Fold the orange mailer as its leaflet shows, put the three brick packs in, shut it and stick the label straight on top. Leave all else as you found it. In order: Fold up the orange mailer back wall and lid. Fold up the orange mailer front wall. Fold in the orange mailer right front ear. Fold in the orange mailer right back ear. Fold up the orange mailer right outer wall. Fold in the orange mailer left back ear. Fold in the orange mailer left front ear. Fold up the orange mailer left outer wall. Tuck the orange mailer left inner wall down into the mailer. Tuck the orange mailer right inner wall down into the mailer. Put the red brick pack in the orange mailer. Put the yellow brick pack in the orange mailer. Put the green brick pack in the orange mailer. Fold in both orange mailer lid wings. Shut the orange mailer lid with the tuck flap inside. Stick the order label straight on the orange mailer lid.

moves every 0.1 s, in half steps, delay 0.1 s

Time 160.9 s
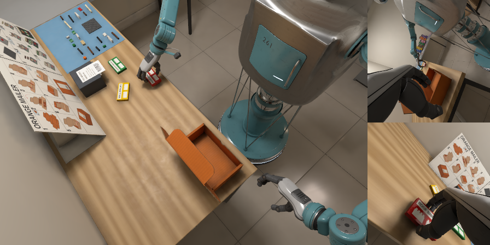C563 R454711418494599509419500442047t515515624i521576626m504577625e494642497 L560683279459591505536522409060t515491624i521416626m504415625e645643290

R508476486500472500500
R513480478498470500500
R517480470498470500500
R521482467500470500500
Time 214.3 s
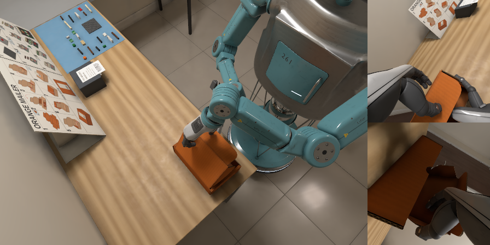C563 R504694336406524477519482403049t515514624i521577625m504579625e540697442 L509675324524597509591475533052t515486624i521420626m504419625e584650306

R560504568t500501500
R538504571498502492500e518498567 Lt501500500
R502502560499502482500 Lt500501500
R468502557499502472500
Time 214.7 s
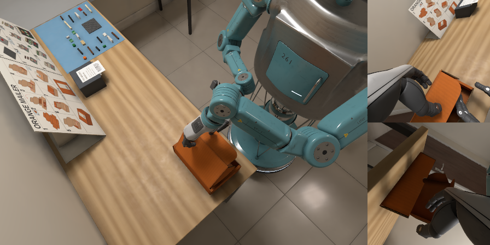C563 R514695348406526477518481403046t515517624i521577625m504578625e545697453 L510675325524597509591475533051t516486624i521420626m504419625e584650306

R450500563499504466500
R448498560499504464500 L500500500
R452498553499502464500
R463498535497502464500
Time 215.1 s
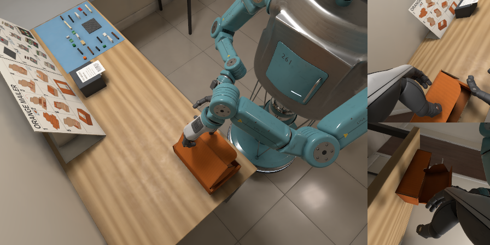C563 R504696362416550479511477403046t515516624i521577625m504578625e534688468 L510675325524597509591475533052t515487624i521420626m504419625e584650306

R471498519497504464500
R474498507499504464500
R472498499499502464500
R468498493499502464500
